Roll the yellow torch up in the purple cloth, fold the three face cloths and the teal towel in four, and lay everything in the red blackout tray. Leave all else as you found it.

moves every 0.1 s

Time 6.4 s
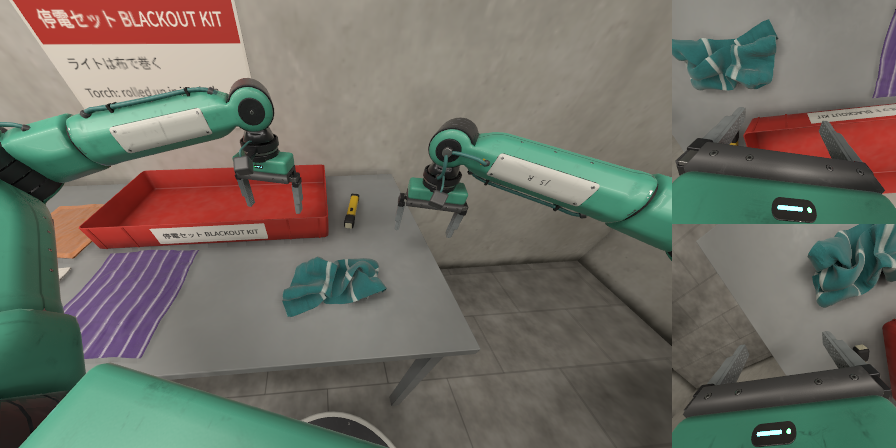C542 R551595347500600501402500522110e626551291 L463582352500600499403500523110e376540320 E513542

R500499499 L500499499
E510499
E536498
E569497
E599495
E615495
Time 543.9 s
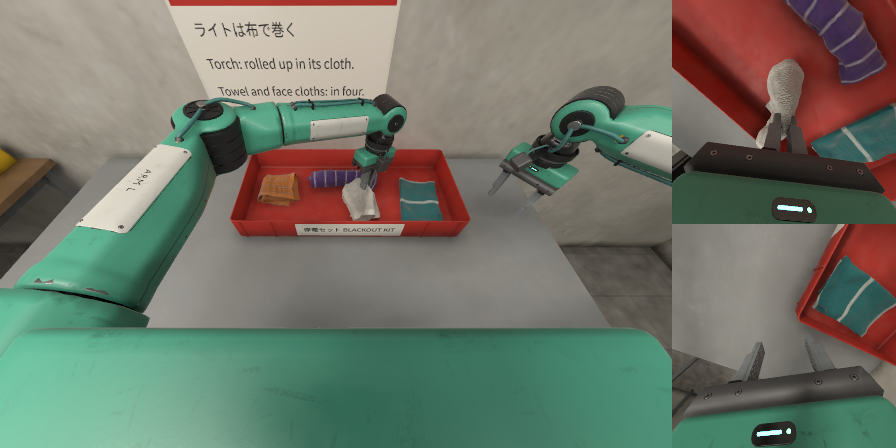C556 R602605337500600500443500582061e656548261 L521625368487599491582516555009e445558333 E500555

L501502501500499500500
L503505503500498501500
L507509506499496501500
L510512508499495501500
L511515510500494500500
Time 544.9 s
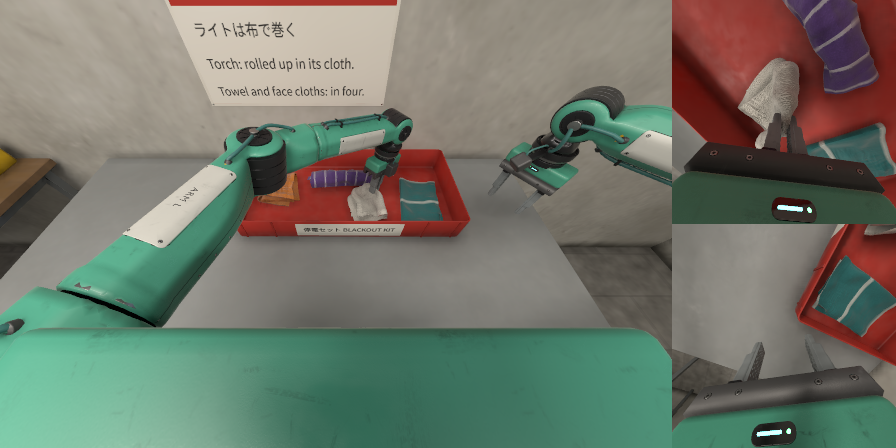C556 R602605337500600500443500582061e656548261 L531639377488599488572517567009e462567329 E500555

L510517508501496499500
L509518507502497499500
L507518505
L506516503
L505513501501500499500
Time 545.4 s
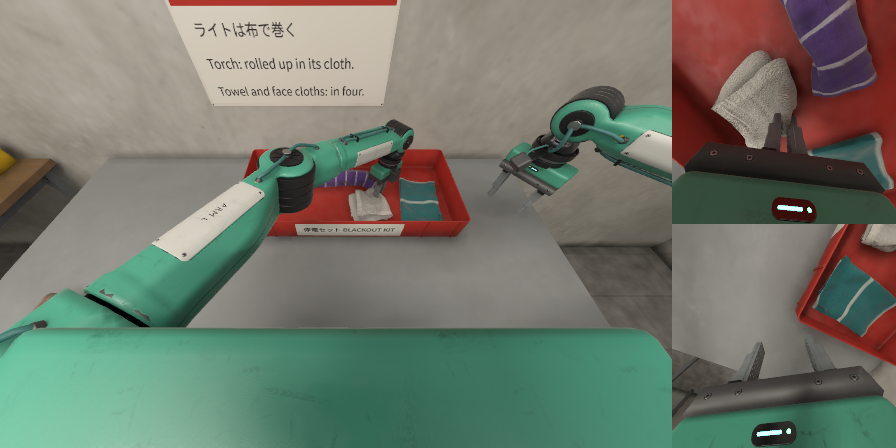C556 R602605337500600500443500582061e656548261 L535648381489599489570516570009e475574323 E500555

L503510501
L500505500
hold
hold
hold
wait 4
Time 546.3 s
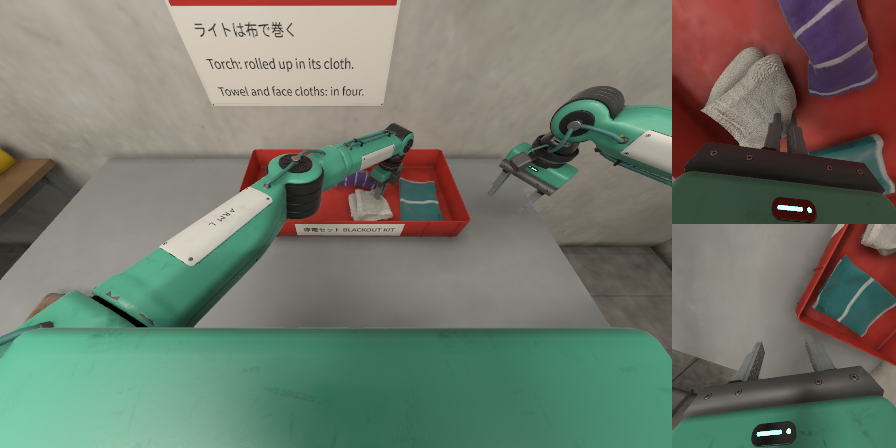C556 R602605337500600500443500582061e656548261 L537651381490599490570515570009e479575321 E500555

L498497498501499499539
L499496498
L498495498501500499500
L499496498501500499500
hold
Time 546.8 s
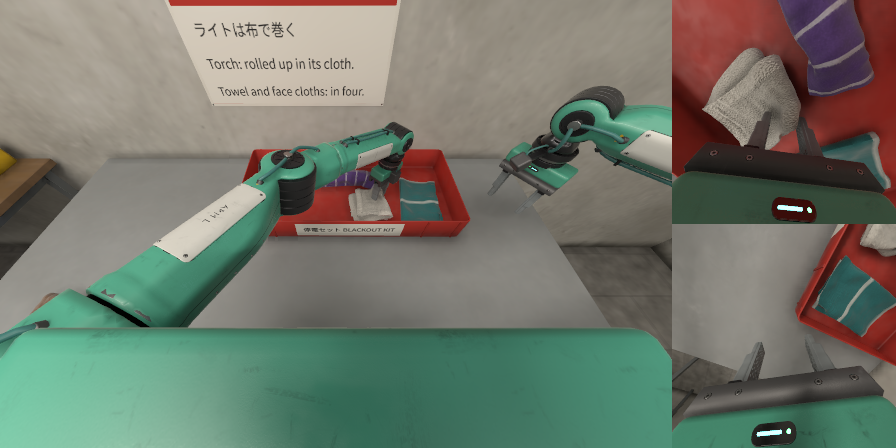C556 R602605337500600500443500582061e656548261 L537650382491599491570513570047e476575323 E500555

L499498498
hold
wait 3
L498487498501500499508
L497474497502500498500e479483512
L490460495504498497500
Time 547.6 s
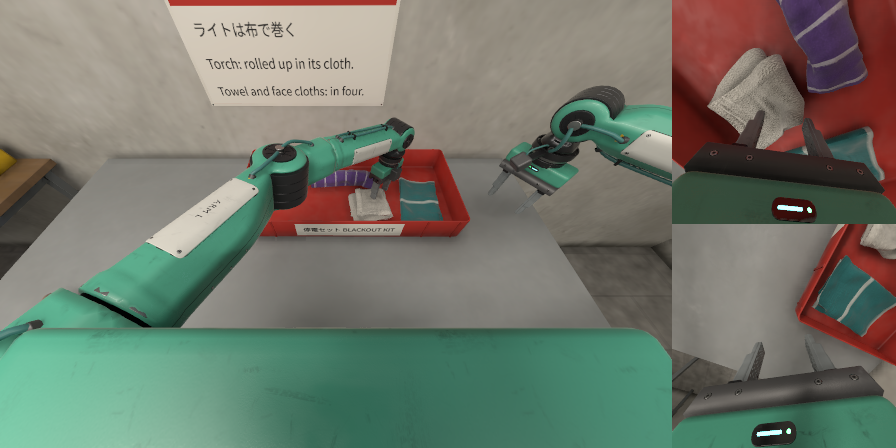C556 R602604337500600500443500582061e656548261 L536644381492599493570510570056e470571326 E500555

L482454492504496497500
L475452490503494496500
L470456488502493497500
L465459487502492498500e450474507
L462462487502491498500
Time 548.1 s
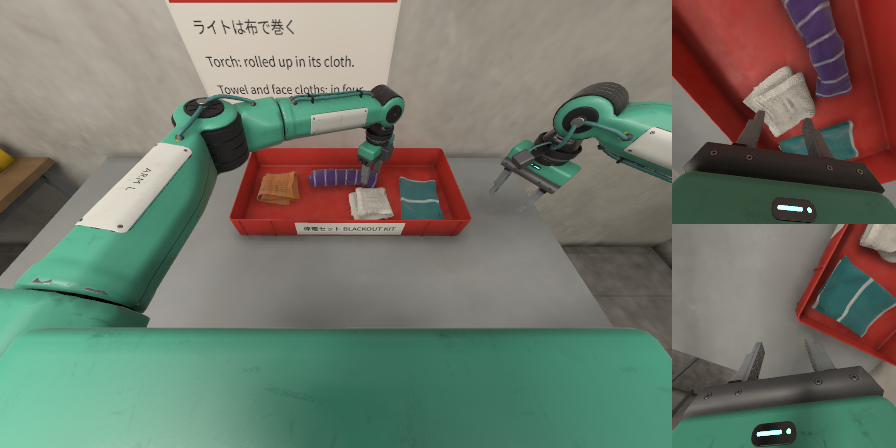C556 R602603337500600500443500582061e656547261 L524621376498600498563502578056e443555333 E500555

L458469485501490498500
L453478484501489499500
L449486483500489500500e448490494
L448492482500489500500e448493491
L448495482500488500500e449495488
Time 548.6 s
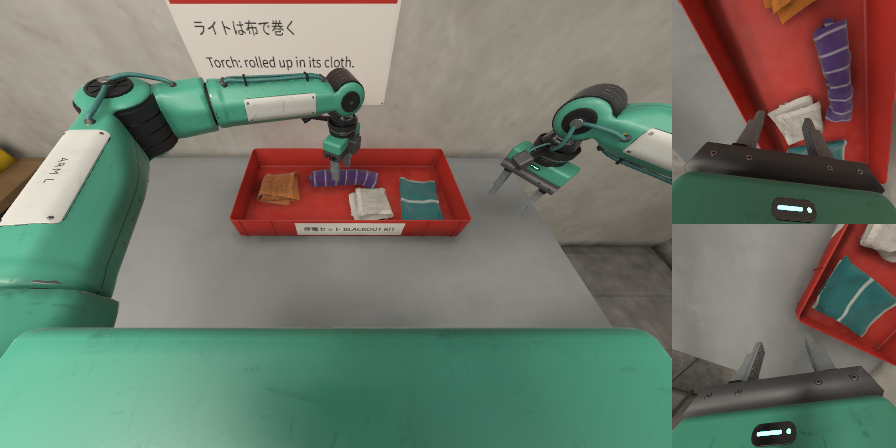C556 R602604337500600500443500582061e656548261 L500612369500600501547499588056e415549331 E500555

L447497482499488500500e451499486
L447497482499489500500e452498483
L447496482499489500500
L447497482500489500500
L448496482500489500500
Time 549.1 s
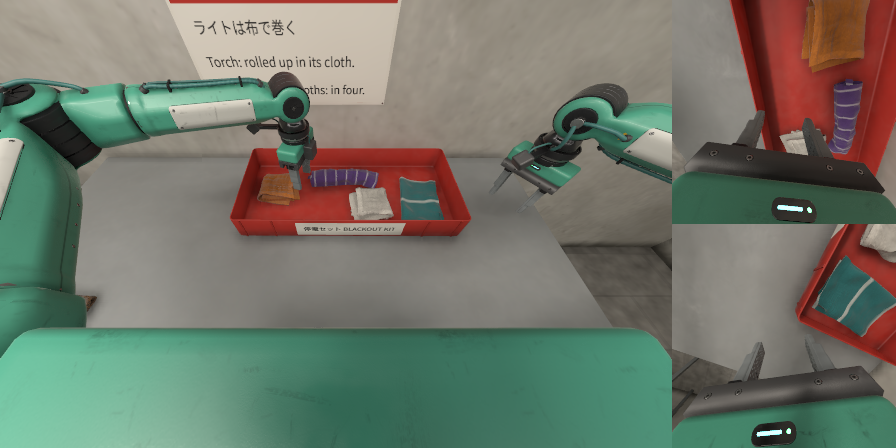C556 R602604337500600500443500582061e656548261 L473610360500600501528499596056e388547321 E500555

L448496482499489501500e457498473
L447497482499488501500e458497470
L448497482500488500500e459499467
L448497482500489500500e461502465
L448496482500489500500e465502464
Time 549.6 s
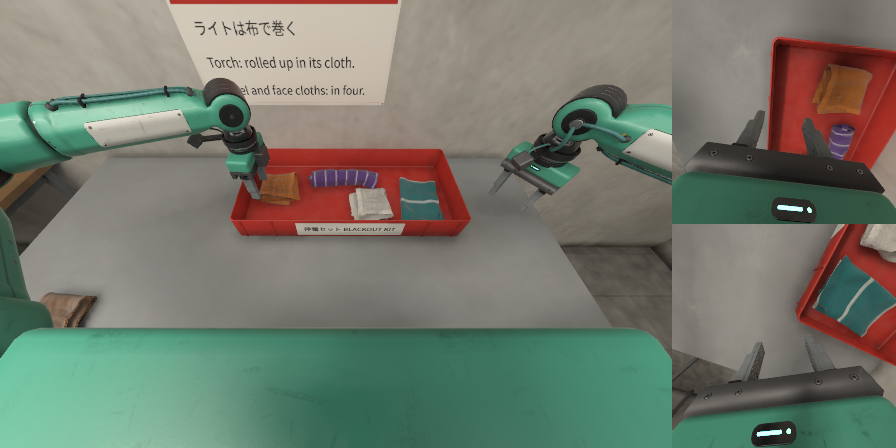C556 R602604337500600500443500582061e657548261 L449609352500600501509499600056e365547304 E500555

L448497482499489500500e467502462
L448497482499489500500e468502459
L448497482500489500500
L448496482500489501500
L449497482500489501500
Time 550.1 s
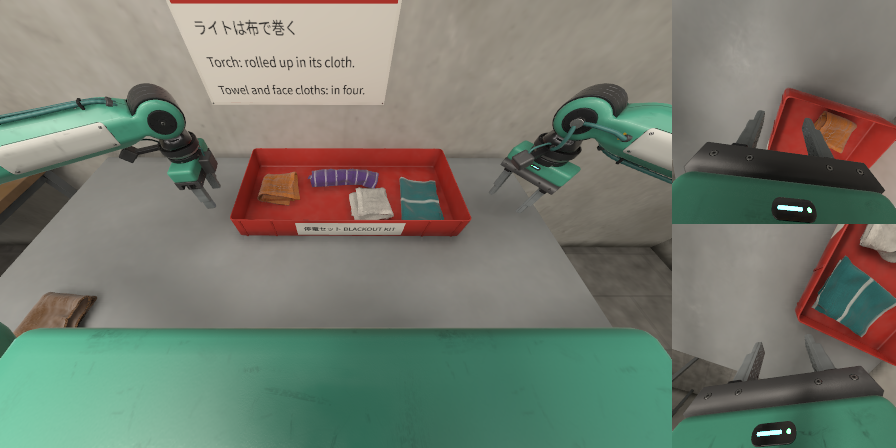C556 R602603337500600500443500582061e657548261 L419607342500600500487500599056e348548282 E500555

L450498482500489500500
L449500480499490500500
L449503479499491500500
L450506479499491500500
L452507479499491500500
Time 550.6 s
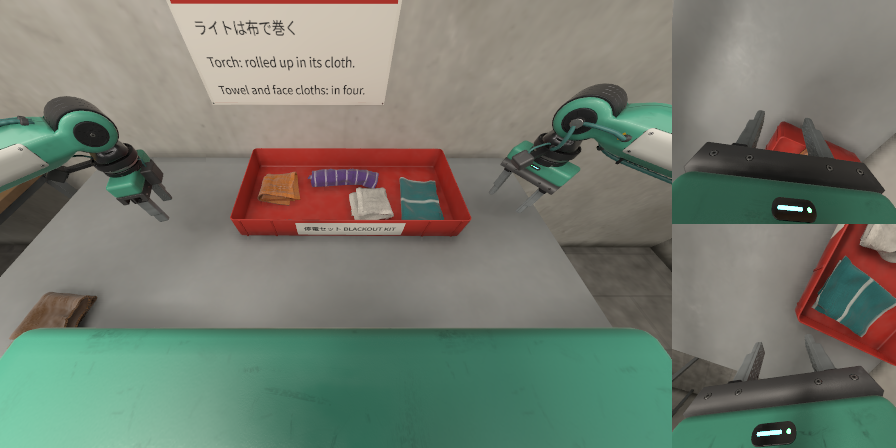C556 R603604337500600500443500582061e657548261 L395607334501600500471501596056e339552257 E500555

L452508478499491499500
L452509478499492499500
L451509478498492500500
L451509478498492500500
L452509479499492500500
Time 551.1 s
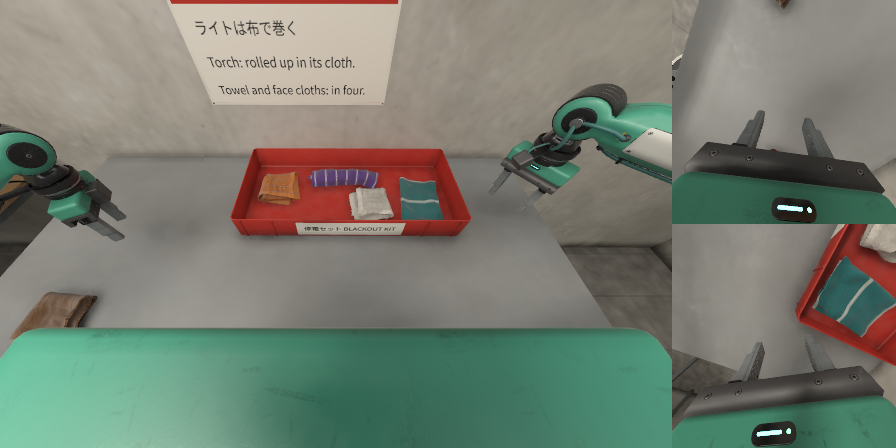C555 R603603338500600500443500582061e657548262 L370612323502600497456504590056e336555235 E500555

L452509478499491499500
Re500500502 L452508478499491499500e502505473
L452508478499492500500e502505476
L452509479499492500500e503505480
L452509478498492500500
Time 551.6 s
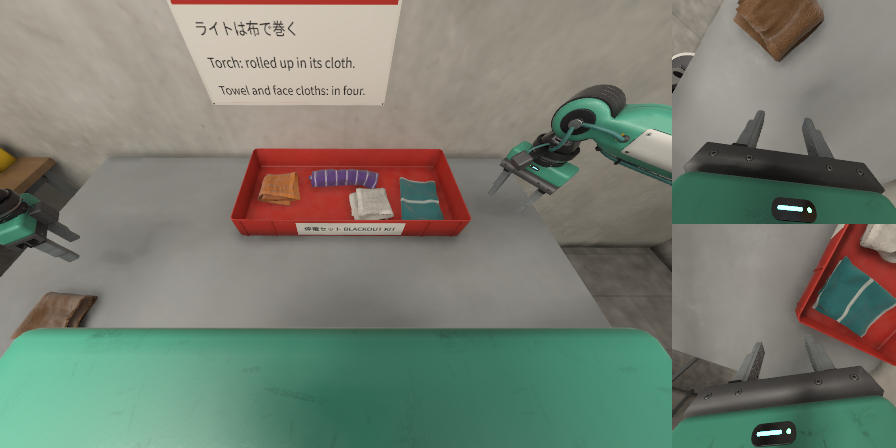C555 R603604338500600500443500582061e657548262 L342618311505600495442506581056e337557221 E500555

L453509478498492500500
L454513477499493499500
L456518477499493499500
L460524477498494499500
L464529478498496500500e501502498
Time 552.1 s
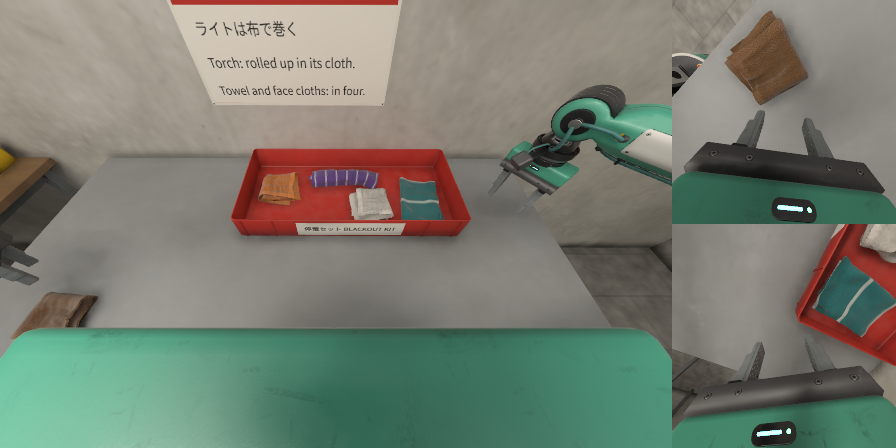C555 R603604338500600500443500582061e657548262 L318627300508599493432510572056e338557215 E500555

L470531479499498500500
L475529481499498499500
L481523485
L487517490499499500500
L493508494
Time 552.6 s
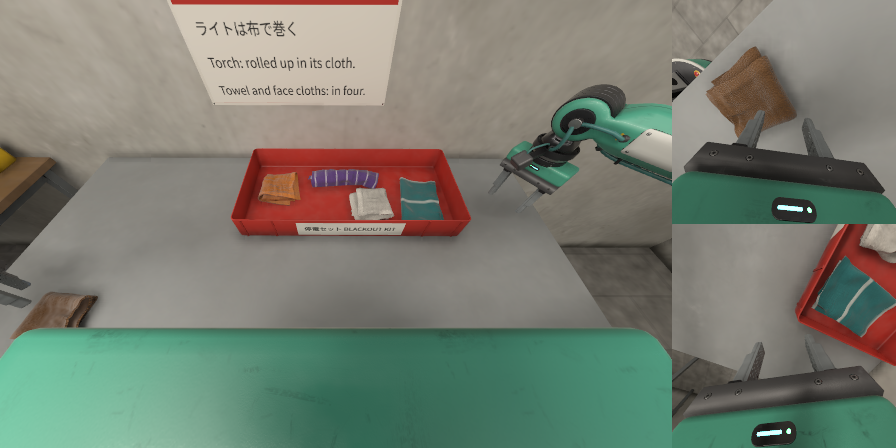C555 R603604338500600500443500582061e657548262 L305641291509599491430513570056e338557216 E500555

hold
hold
L501499499
L502501500
L506510504
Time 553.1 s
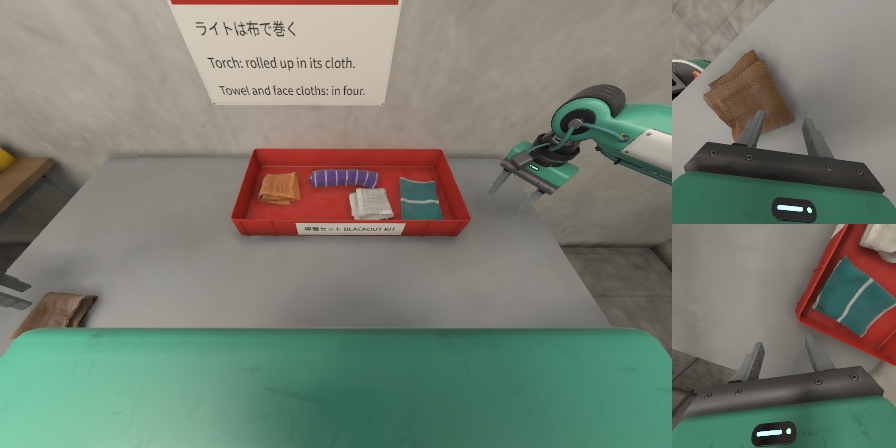C555 R603604338500600500443500582061e657548262 L305642291509599491429513570056e338557216 E500555

L509519508
L508526507
L505526503
L502518500
L501509499
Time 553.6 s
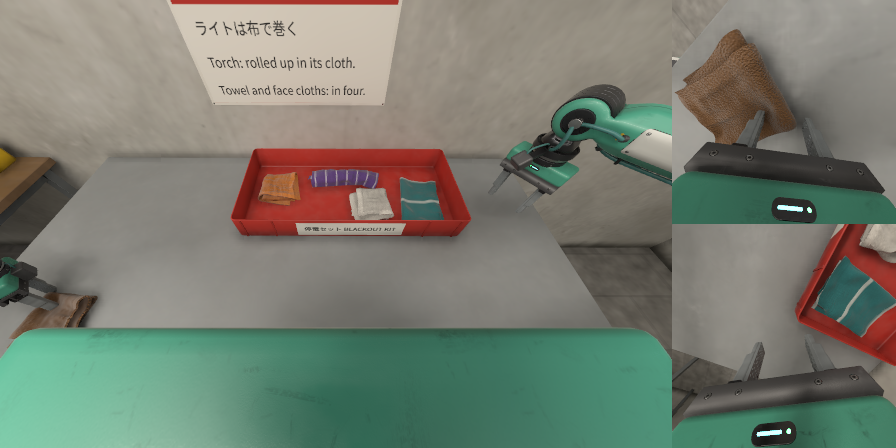C556 R603604338500600500443500582061e657548262 L308654294509599491430513570056e337557223 E500555

L501505499
L501504499
hold
hold
L501502499500500500497
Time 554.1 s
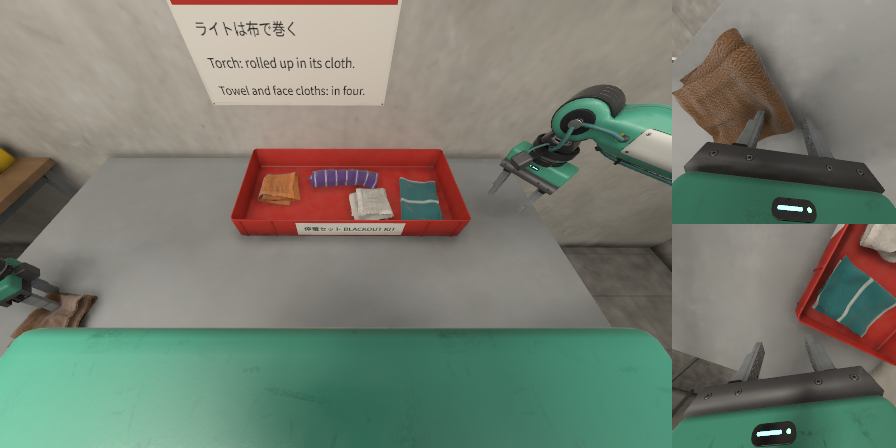C555 R603604338500600500443500582061e657548262 L307655294509599490430513570056e336557224 E500555

L501501499
L500501499501500500497
hold
L500501500501500501497
hold
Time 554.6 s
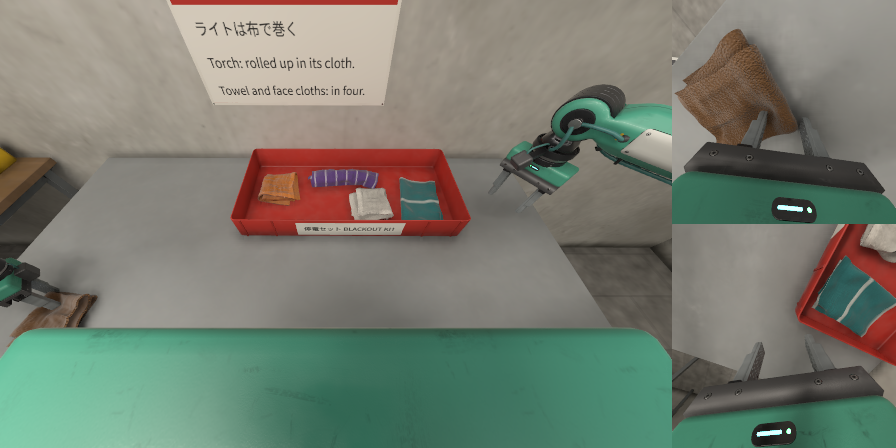C555 R602604338500600500443500582061e657548262 L308655294509599490430514570048e336557224 E500555

L499502500501500501497
hold
L499501500501500500497
hold
L499502500501500501497
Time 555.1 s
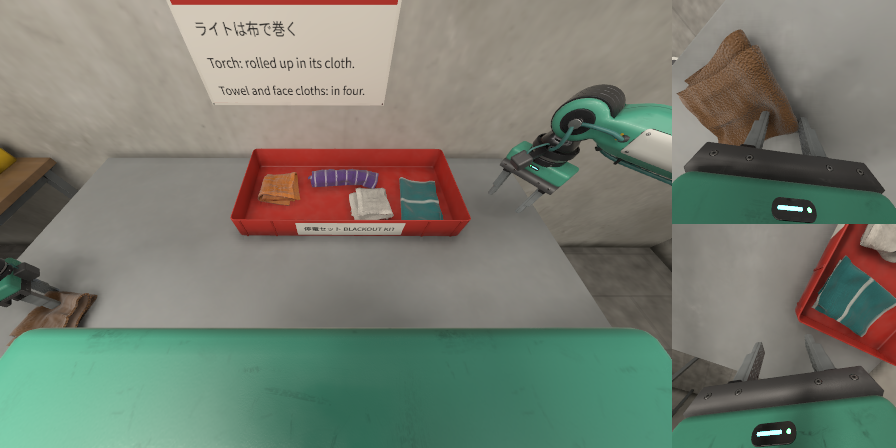C555 R602604338500600500443500582061e657548262 L308655294510599490430514570041e336557224 E500555

hold
L500502499501500501497
L499502499501500500495
L499501500500500500495
L499500500500500501495
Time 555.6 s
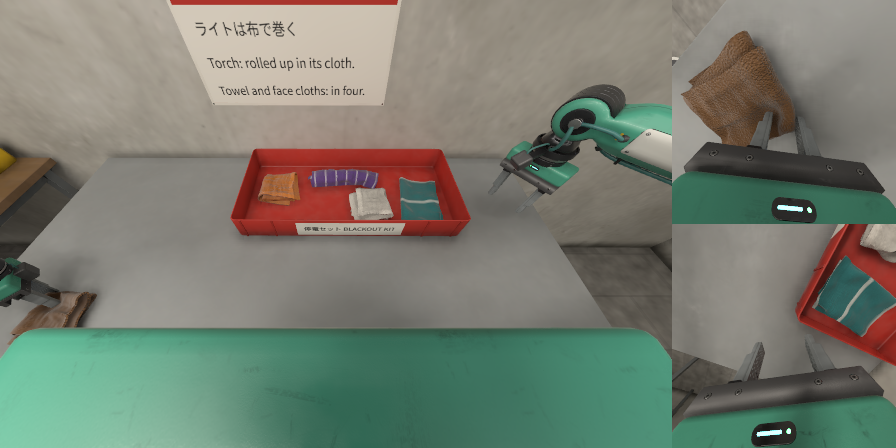C555 R602604338500600500443500582061e657548262 L308655294510599490430514570031e336557224 E500555

L499500500501500501495
L499501499501500501495
L500501499501500501495
L500501499501500501495
L499501499500500500495
